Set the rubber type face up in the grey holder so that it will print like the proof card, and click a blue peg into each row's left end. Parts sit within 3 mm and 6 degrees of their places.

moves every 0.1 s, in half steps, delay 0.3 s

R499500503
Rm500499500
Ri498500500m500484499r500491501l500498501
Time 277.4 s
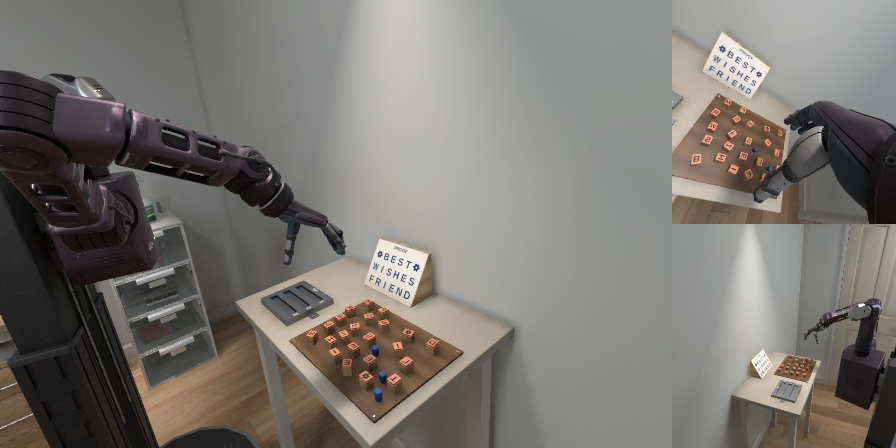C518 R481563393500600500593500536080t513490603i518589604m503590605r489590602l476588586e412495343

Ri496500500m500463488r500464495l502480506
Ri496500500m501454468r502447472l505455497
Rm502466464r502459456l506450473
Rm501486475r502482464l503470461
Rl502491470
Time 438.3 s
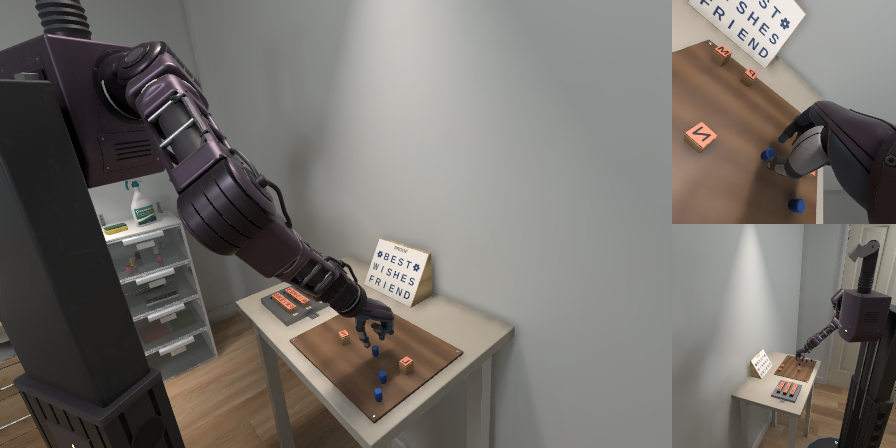C518 R506615394500600500587500548013t513521605i513557606m505537562r492534556l482533551e465524339

R499520503t500507500i500494500
R498514501t500506500i501493500
Rt500503499i500497499
R499502503t500507497i501492497m500500499r500500498l500500498
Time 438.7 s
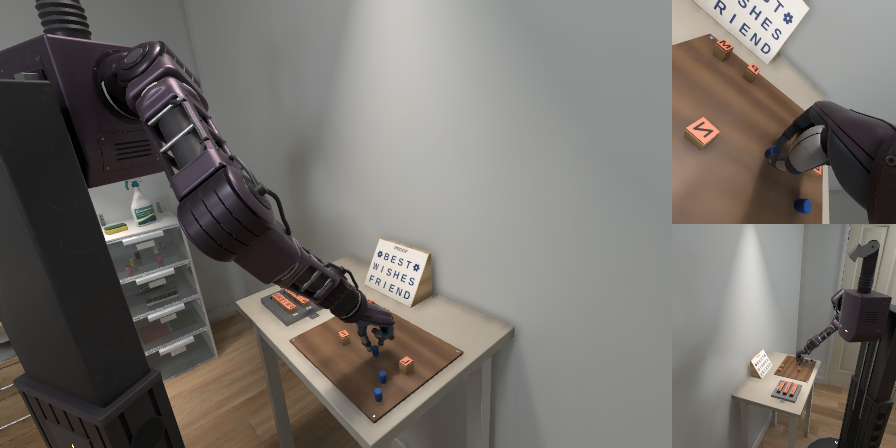C518 R506619394500600500587500549004t513527605i513552606m505537562r492534556l482533551e463527341

Rt501509497i501492497m500500497
Rt501510497i501491497r500500497l501500498
Rt501508498i501493498m500500497l501500498
Rt501506499i501495499m500500497r500500498
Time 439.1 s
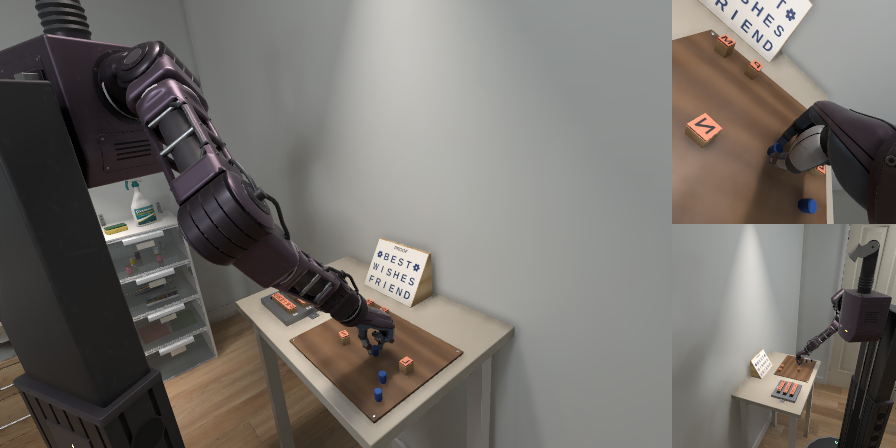C518 R506620394500600500587500549003t512528605i513550606m505537561r492534554l482533549e463528341

R498498501r500500498l500500498
R498486501i501494498r500501498l500501499
R499472505l500501499
R488458523e520474491
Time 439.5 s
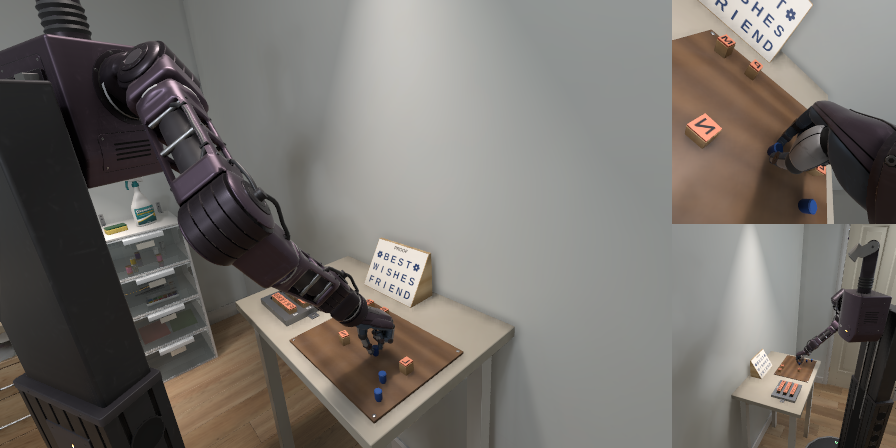C518 R506620393500600500587500548003t513528605i513551606m506537557r492534551l482533547e463528341

R473454545e519480496
R452466578e508510514
R436482601e494544533
R429492617e482566549
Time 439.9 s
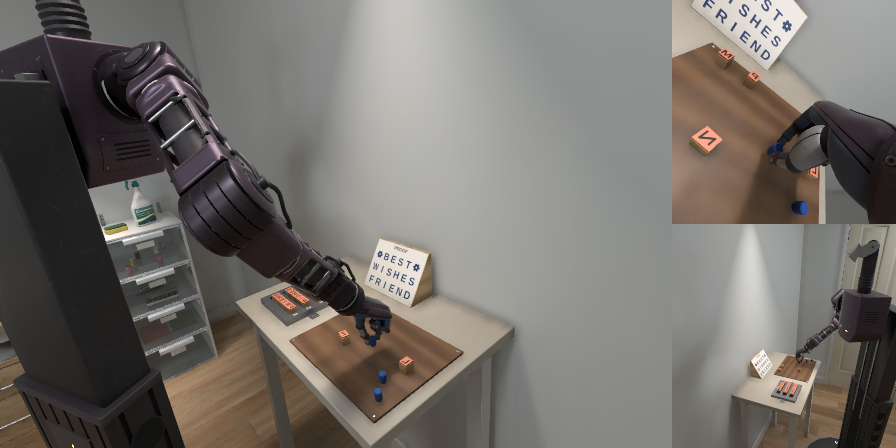C518 R504612398500600500587500548003t513527605i513550606m506537557r492535551l482534546e466523339

R429498617t501508497i501493498e476572562
R430500619t501509497m500500499e470574572
R427500618i501492497r500500499l500500499e465574580
R427500618500500500500i501491497m500500498r500500498e460570587
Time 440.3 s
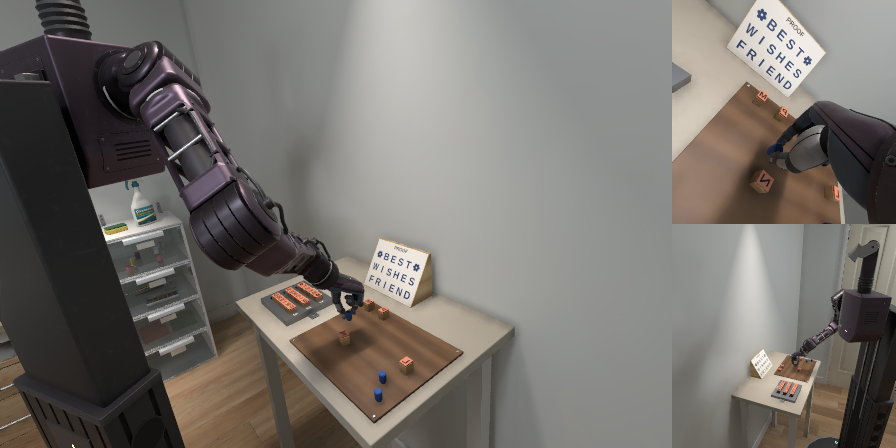C518 R490610420500600500588500548003t513528605i513550606m506537557r492535551l482534546e462535348

R427500618r500501498l500501498e458564596
R428500615e455552599
R428500615m500500499
R429506617t501508498i501493498
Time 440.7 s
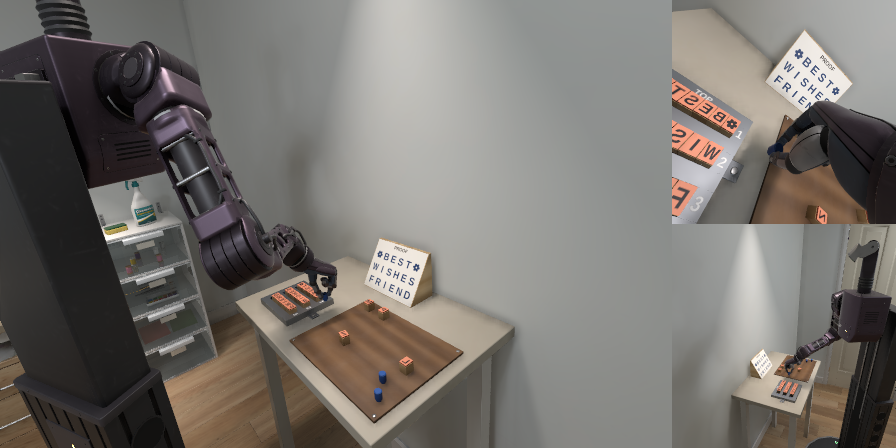C518 R474610447500600500588500548003t513528605i513550605m506537555r492535549l482535544e454550366

R431512613t501507498
R444512587t501506499i501494499m500500501r500499501l500499501
R462510559t501507498i501493498
R481506527t501506498
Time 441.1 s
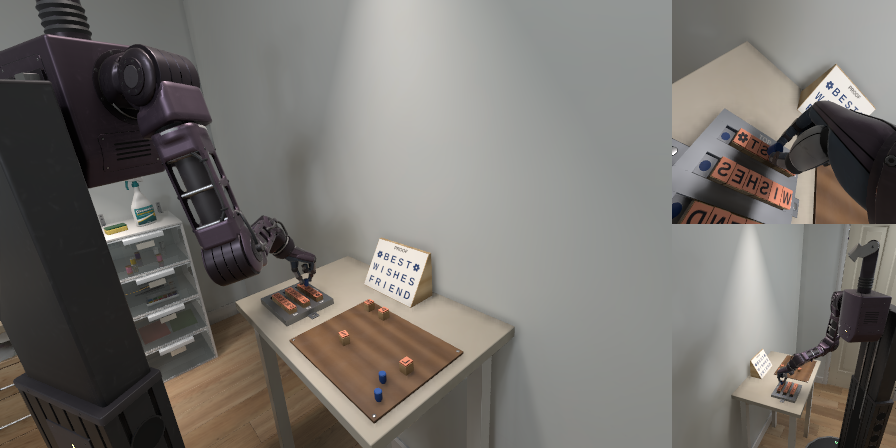C518 R461611468500600500588500548003t513528605i513551605m506537554r492536548l482535544e444557389

R495502507i501494498m500500501r500500501l501500501
hold
Rm500500501
hold
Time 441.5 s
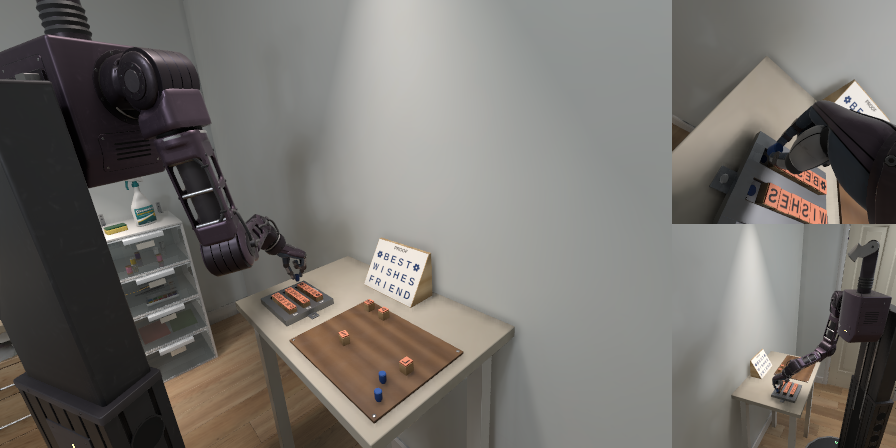C518 R456613476500600500588500548003t513528604i513551606m506537556r492535550l482534545e440558397

hold
hold
R497500499
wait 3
R499512498502500499500
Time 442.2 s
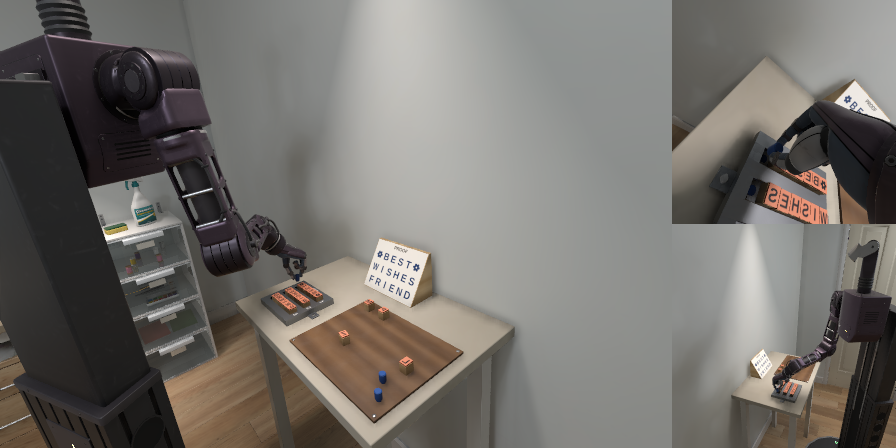C518 R456613475500600500588500548003t513528604i513551606m506537556r492535550l482534545e440558396

R498524497502500496500
R501522495
R501512495
R501512495
R499514498
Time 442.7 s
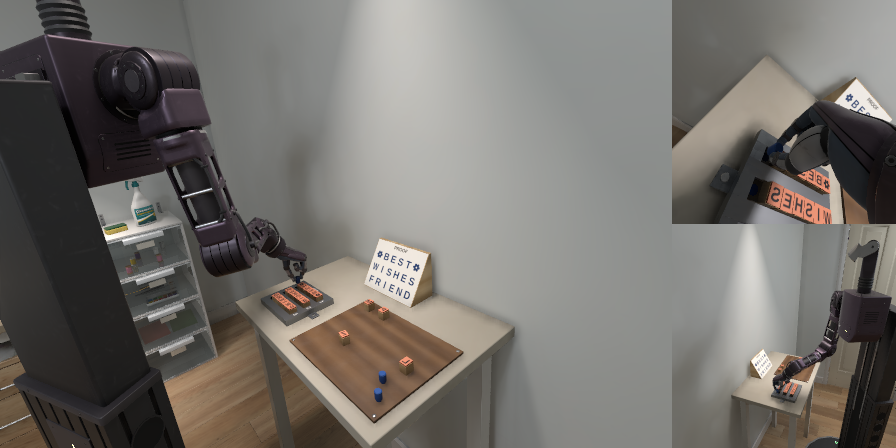C518 R457616475501600501588498548003t513528604i513551606m506537556r492535550l482534545e439558396

R498514501e506500503
R498510501
hold
hold
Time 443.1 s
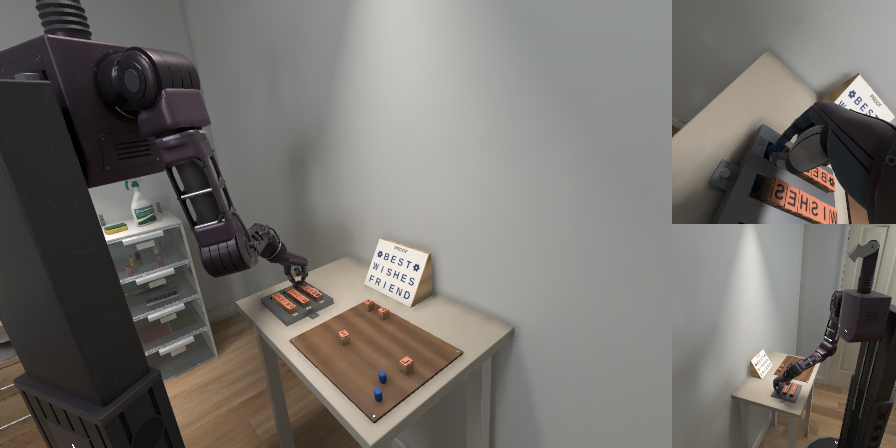C518 R457619474501600501588498548003t513528604i513551606m506537556r492535550l482534545e440558396

Rt501504499i501496499
Rt500501500i500498500
Rt500499500i500501500
Rt500497500i500503500
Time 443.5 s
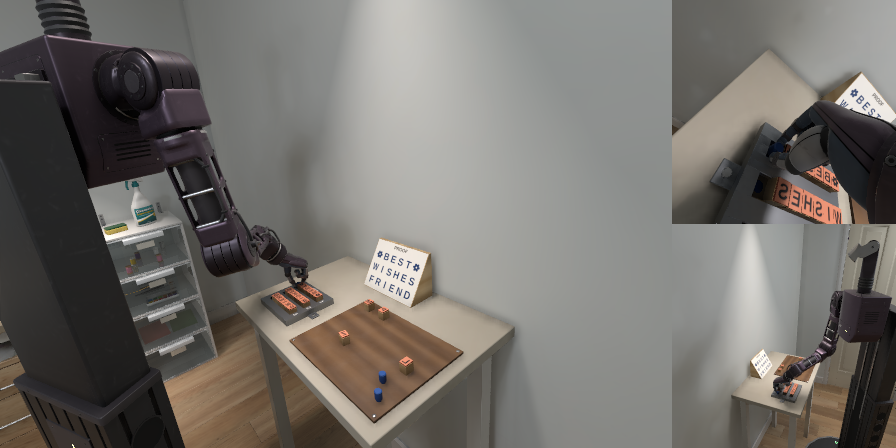C518 R457619474502600501588498548004t513527604i513551606m506537556r492535550l482534545e440558396

Rt500495500i500505500
Rt500494500i499506500m500500502r500500502l500500501
Rt500493500m500501503r500499504l500499502
Rr500499504l500498503
R498498501t500496500m500500502
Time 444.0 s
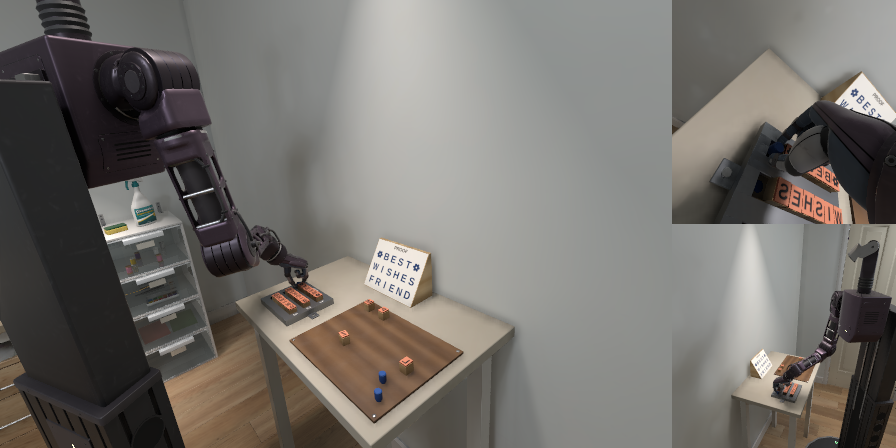C518 R457619474502600501588498548010t513523604i513556606m506537557r492535551l482534546e440558396

R498486501499500503500i500499500r500500502l500500501
R501474497498500504500t500501500m499500502l500500501
R510468481t500503500
R523472455498496501500m500500501l500500501
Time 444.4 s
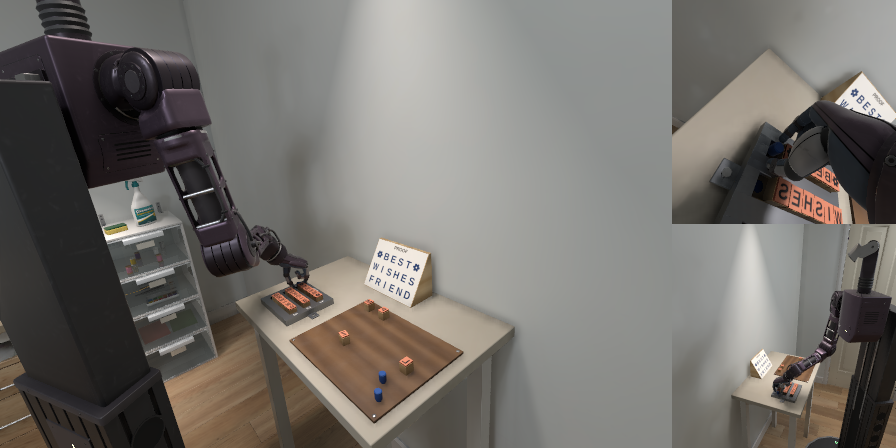C518 R457619474501600501588498548017t513518604i512558606m506537560r492534554l482532549e440558396

R540478422500494500500m500499501
R554482393500492500500
R559490378500492500500e560458380
R561496377500492500500
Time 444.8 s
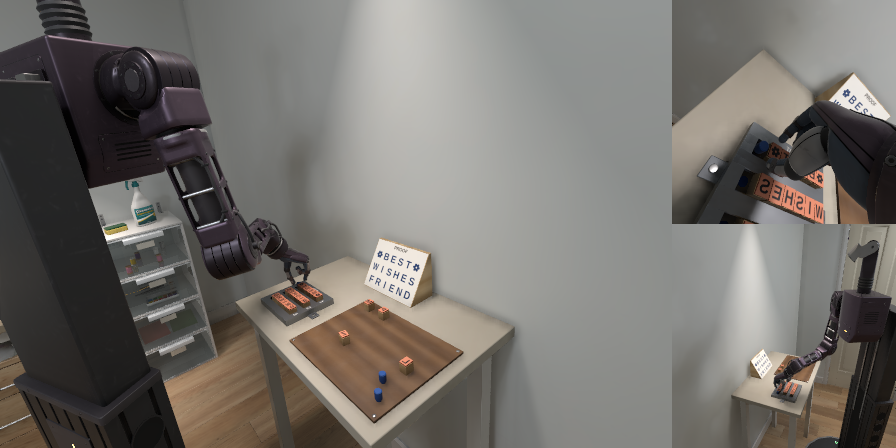C518 R462613465500600500587500550014t513521604i513557606m505537561r492534556l482532550e445557386

R560500380499492498500
R560500380499490498500
R560500380500490500500
R562500379500492500500e547412418
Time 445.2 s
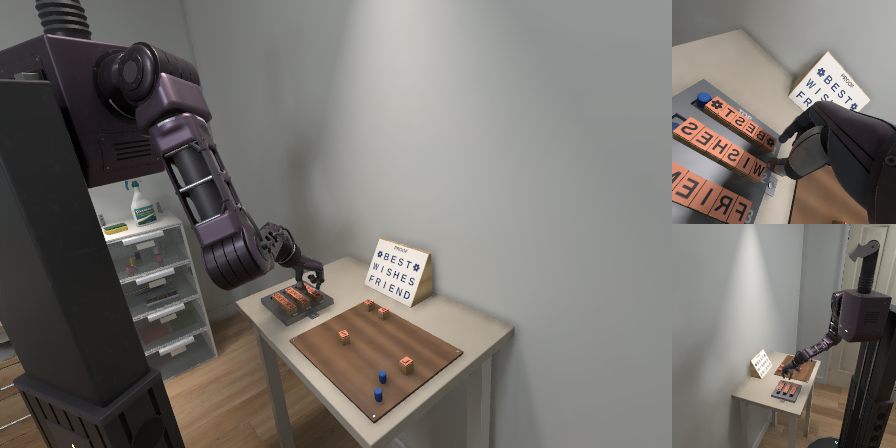C518 R473611443499600500584500555013t513521604i513557606m505537562r492534556l482532550e456547362

R562500379500492500500
R561500382499492498500
R560500380499492498500
R562502379497492499500
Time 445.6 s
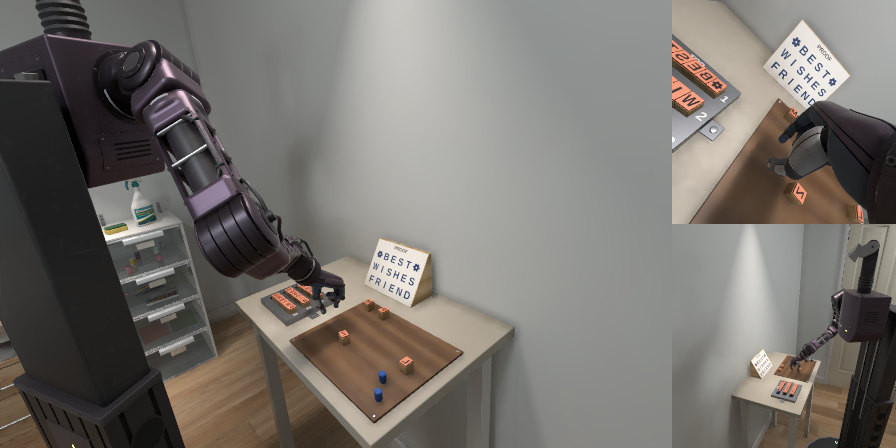C518 R486611417500600500580500560013t513521604i513557606m505537562r492534556l482532550e465529344

R562510379498492501500
R561516385500492500500
R546516407499494498500
R528512440499496498500
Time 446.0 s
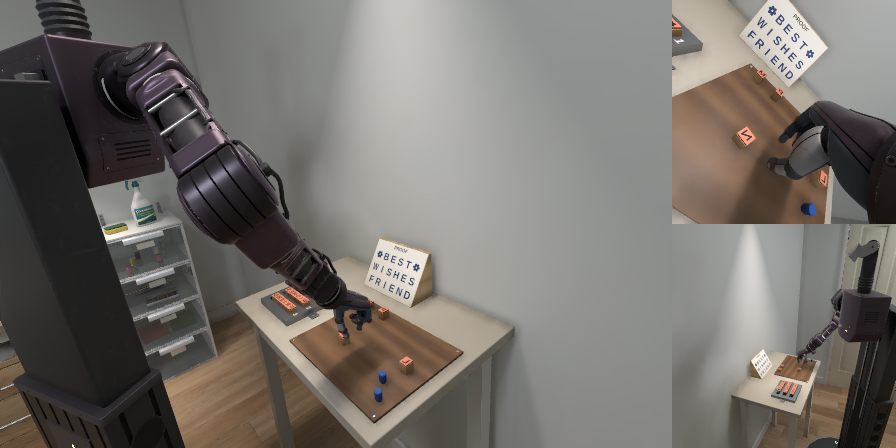C518 R499612392500600500576500565013t513521604i513557606m505537562r492534556l482532550e466516335

R512506472
R503502494
hold
hold
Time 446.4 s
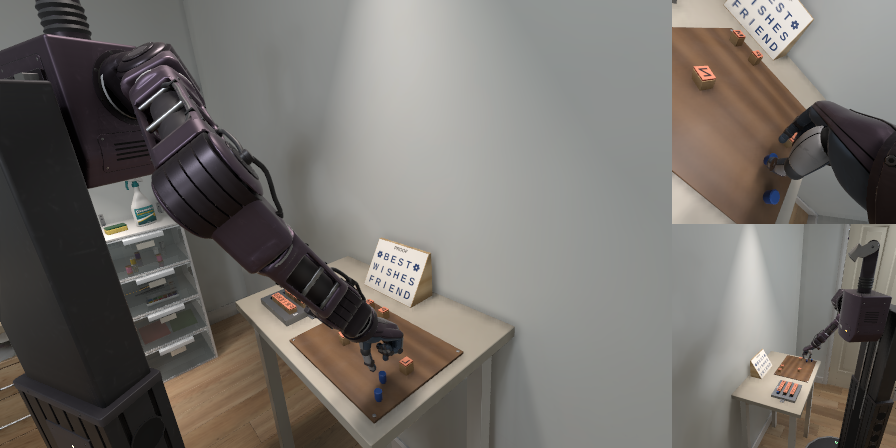C518 R507615375500600500573500568013t513521604i513557606m505537562r492534556l482532550e463516333

hold
hold
R499498505
R500498507
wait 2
